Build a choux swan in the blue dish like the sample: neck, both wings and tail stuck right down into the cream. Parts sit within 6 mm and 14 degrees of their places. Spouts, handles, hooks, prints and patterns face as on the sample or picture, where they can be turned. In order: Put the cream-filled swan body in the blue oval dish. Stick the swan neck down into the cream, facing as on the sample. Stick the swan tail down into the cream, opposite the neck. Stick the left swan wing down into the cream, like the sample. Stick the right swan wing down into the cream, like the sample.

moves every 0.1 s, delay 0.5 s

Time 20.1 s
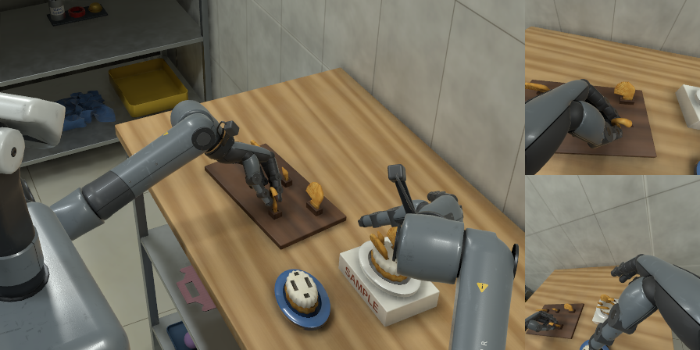C538 R549682456459559570590511543096t517487622i529606624m506607625r482607621e533685330 L504745541538575447436480426002t516465624i524446625m506446624r487460565e400732498

L502479491t502494499r500499498
L504478483499501501500
L506481473499502502500
L508486466499502502500
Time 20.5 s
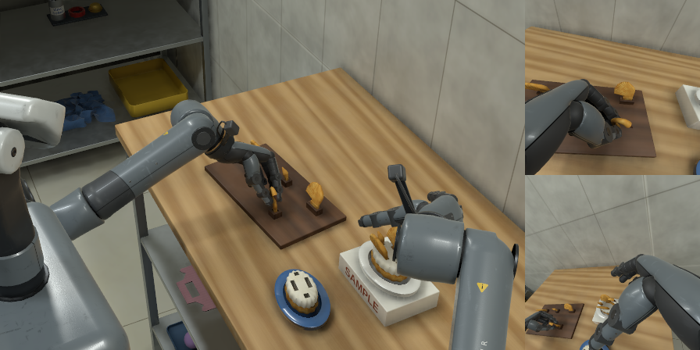C538 R549682456459559570590511543096t517487622i529606624m506607625r482607621e533685330 L504743541538575447436480426001t516464624i524446625m506448624r487460562e400732498

L510490460499502502500
L510492457499503502500
L511494454499504502500
L511495452499504502500
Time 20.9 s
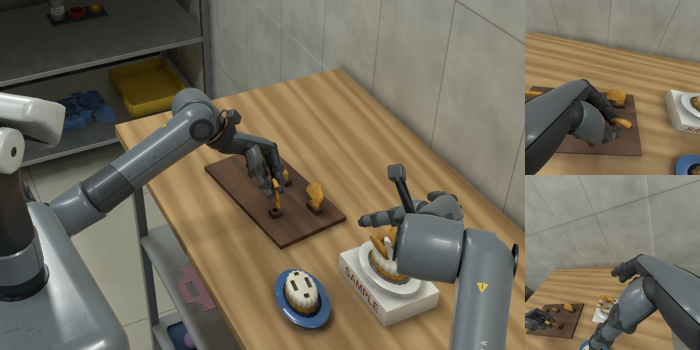C538 R548682456459559570590511543096t517487622i529606624m506607625r482607621e533685330 L506734534536576446435479427000t516464624i524446625m506448624r487459560e401731499

L511497452499503503500
L511498453499503503500
L511499454498503502500
L510501457498503502500
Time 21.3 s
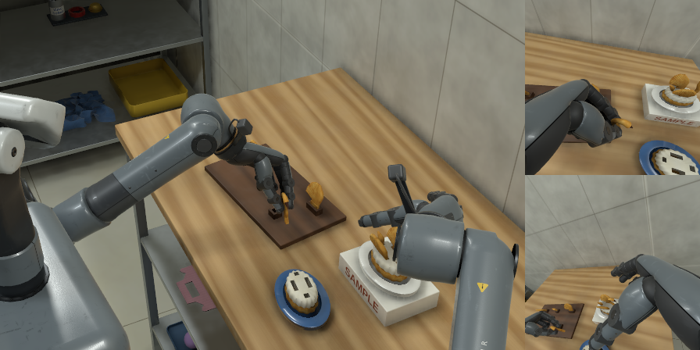C538 R548682456459559570590511543096t517487622i529606624m506607625r482607621e533685330 L510731515532576444433476430000t516464624i524446625m506448624r487459560e403733497

L508505463499503502500
L507508468499503501500
L505510480
L502510491
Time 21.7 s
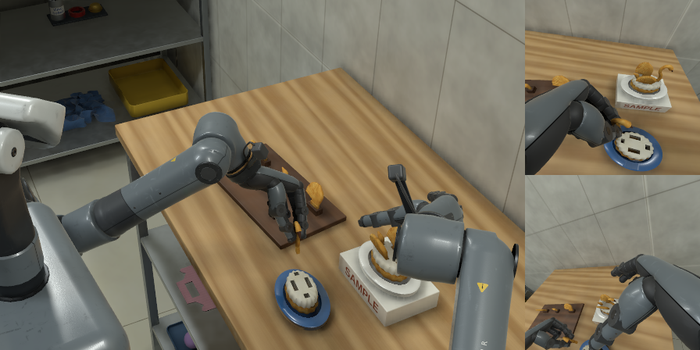C538 R549682456459559570590511543096t517487622i529606624m506607625r482607621e533685330 L515730494526576441431472433000t516464624i524446625m506448624r487459560e407735495

L500507497500500501500
hold
L500500501500500500500
hold
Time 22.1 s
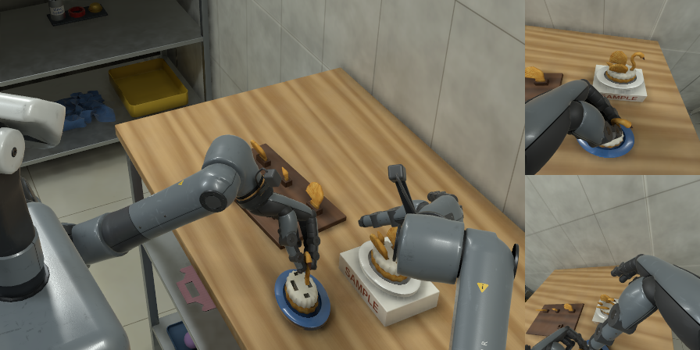C538 R549682456459559570590511543096t517487622i529606624m506607625r482607621e533685330 L518733480523576439429470436000t516464624i524446625m506448624r487459560e410737493

hold
L499501500500497501500
L499502500500495502500
L499502500500495502500
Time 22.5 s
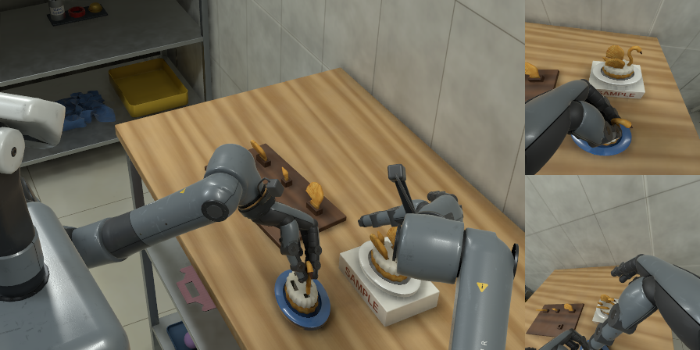C538 R549682456459559570590511543096t517487622i529606624m506607625r482607621e533685330 L518734479522576439430470436000t516464624i524446625m506448624r487459560e410737492

L499502500500495501500
L499504500500497501500t503495498
L499505500
L500506500
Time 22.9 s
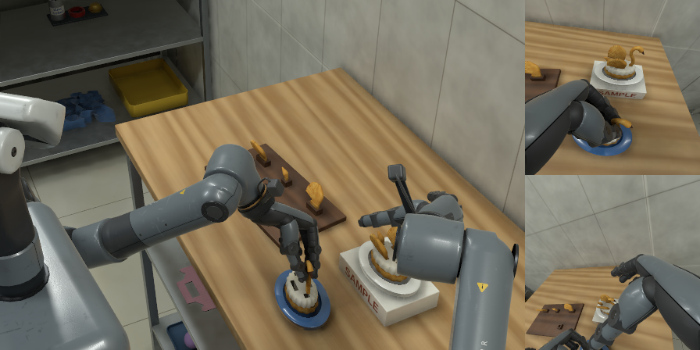C538 R548682456459559570590511543096t517487622i529606624m506607625r482607621e533685330 L518735479523577440432468433000t516464624i524446625m506448624r487459560e410737492

L500506500
L500505500
L500505500
L500506500
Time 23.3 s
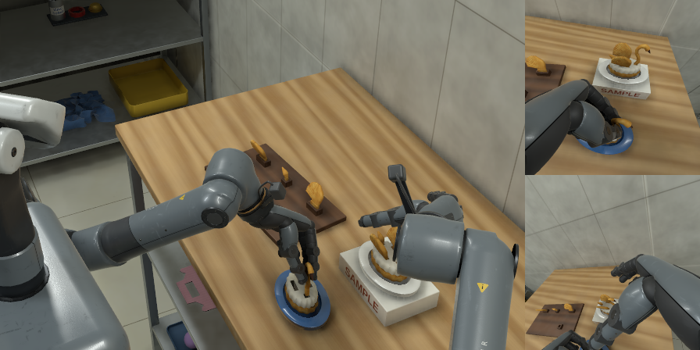C538 R549682456459559570590511543096t517487622i529606624m506607625r482607621e533685330 L517736480525577441436468430001t517464624i524446625m506448624r487459560e410738491

L500507500
L500507500
hold
L499502500
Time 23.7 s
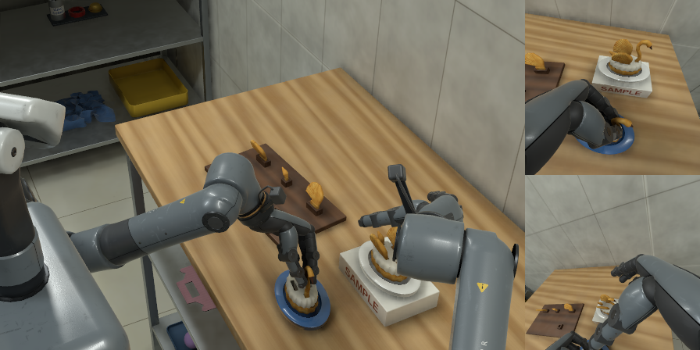C538 R548682456459559570590511543096t517487622i529606624m506607625r482607621e533685330 L517739480525577441436468430001t517464623i524446625m506448624r487459560e409738490

hold
hold
L500500500t501495499
L500499500t500498500i500503499
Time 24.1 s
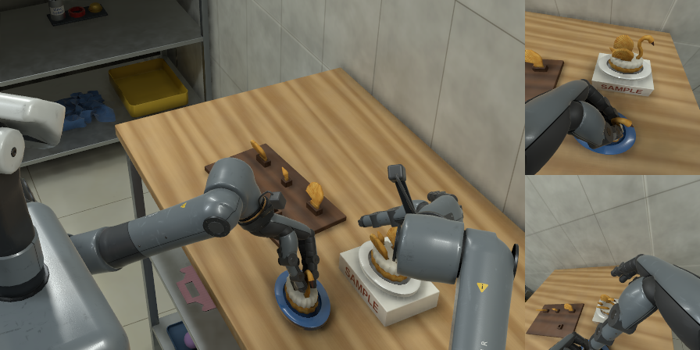C538 R548682456459559570590511543096t517487622i529606624m506607625r482607621e533685330 L517741480525577441436468430001t517464623i524446625m506448624r487459560e408739490

Lt500501500i500499500
L500499500m500499500
L500498500t501502500i500498500m500498500
Lt501502500i500498500m500497500
L500497501t500504500i500496500m500495500
L499496503t500509500i501488500m500488501r500501503
L498493509t500513500i502484500m500484501r500501505
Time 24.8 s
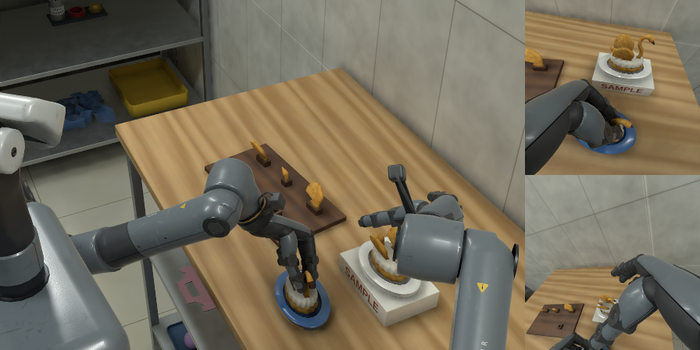C538 R549682456459559570590511543096t517487622i529606624m506607625r482607621e533685330 L517741480525577441436467430003t516466624i524445626m506448624r487459560e408739490

L496491517t500513500i501485499m500484501r500501505
L495491526501499500500t500508500r500500504
L495491532502499499500t500503500m500495500
L495492537
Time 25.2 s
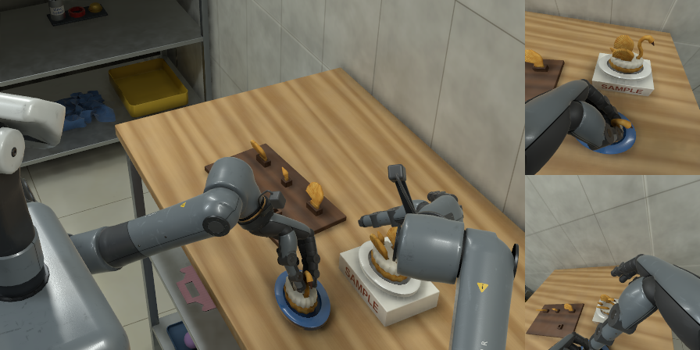C538 R549682456459559570590511543096t517487622i529606624m506607625r482607621e533685330 L517740480525577441436467430009t517469624i524442625m506444624r487459560e408738490

L494494539502500499500m500499500r500500501
L494495541502499499500
L495496543502499499500
L495496545502499499500
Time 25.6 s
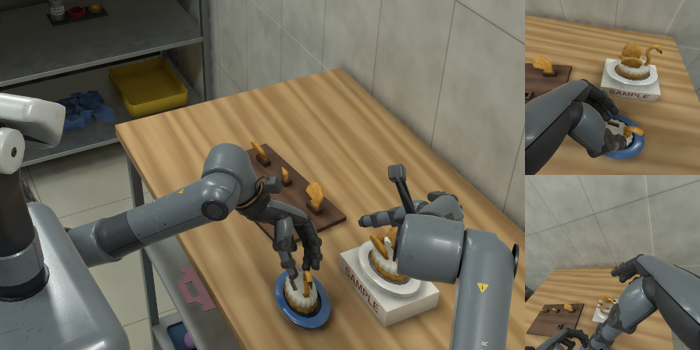C538 R549682456459559570590511543096t517487622i529606624m506607625r482607621e533685330 L516736489526577442437468429039t517482624i526426625m506426625r487460566e407736493

L494497547503499499500
L494497548503499499500
L494497549503499499500
L494498549503498499500
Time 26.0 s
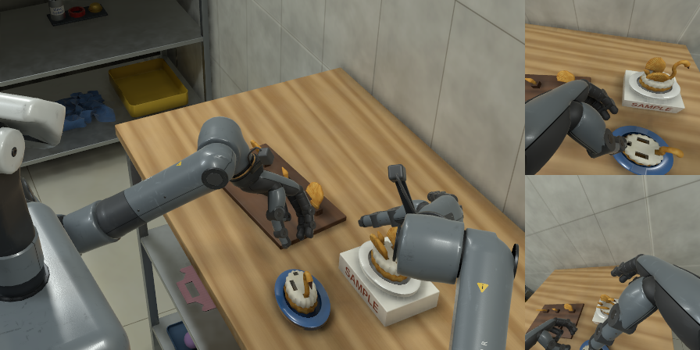C538 R549682456459559570590511543096t517487622i529606624m506607625r482607621e533685330 L513734507527578444437471428040t517482624i526425625m506425625r487460567e406733498

L495498548503498499500
L495499547503499498500
L495500546503499498500
L495502544
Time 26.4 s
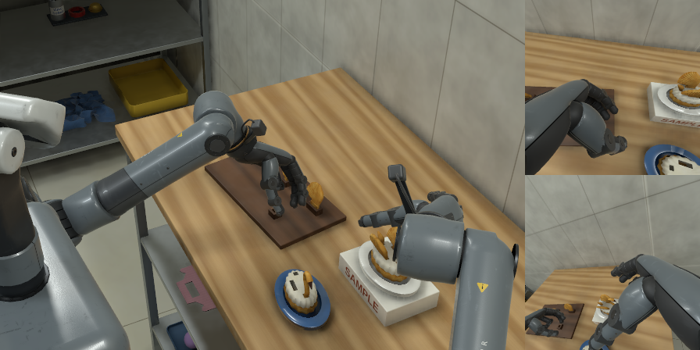C538 R549682456459559570590511543096t517487622i529606624m506607625r482607621e533685330 L511733531529580448437475426040t517482624i526425625m506425625r487460567e406728503

L496502542502499499500
L497505537503498499500
L497507531
L499509519502499500500
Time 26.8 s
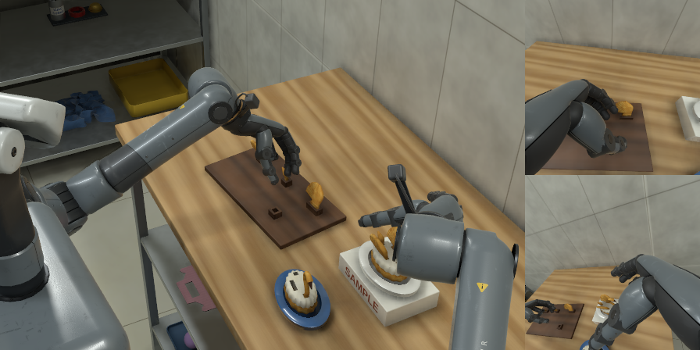C538 R549682456459559570590511543096t517487622i529606624m506607625r482607621e533685330 L509732552532582452438480425040t517482624i526425625m506425625r487460567e409723508

L500509509
L501506503
hold
hold
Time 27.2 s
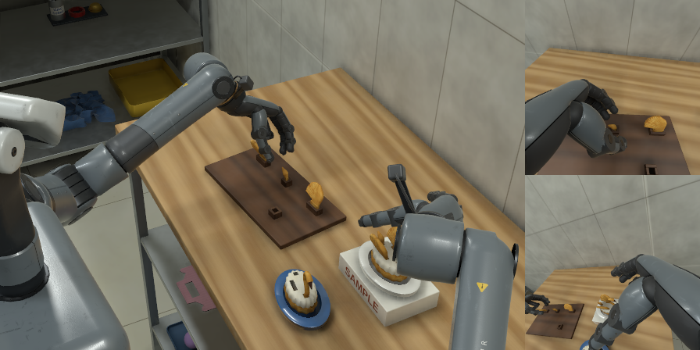C538 R549682456459559570590511543096t517487622i529606624m506607625r482607621e533685330 L507734569533582454439482423040t517482624i526425625m506425625r487460567e413717512

hold
hold
L502507497500501499500t500496500i500502500m500503500
L504515493500502499500t500494500i500505500m500505500
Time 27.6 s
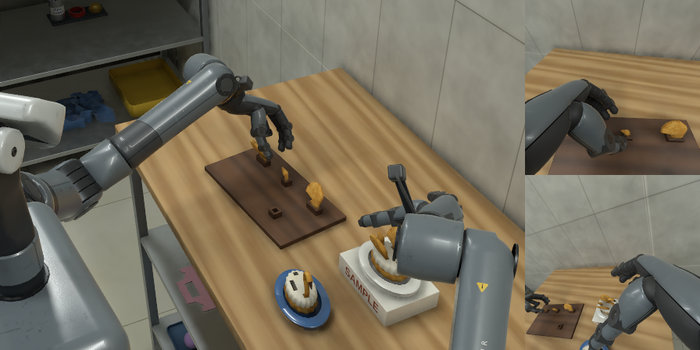C538 R549682456459559570590511543096t517487622i529606624m506607625r482607621e533685330 L508737571533583455439483423040t517482624i526425625m506425625r487460567e414717512

L505519492t500494500m500505500
L505518492500501500500t500495500i500505500m500505500
L504516493t500495500i500504500m500505500
L503512495t500495500i500504500m500505500
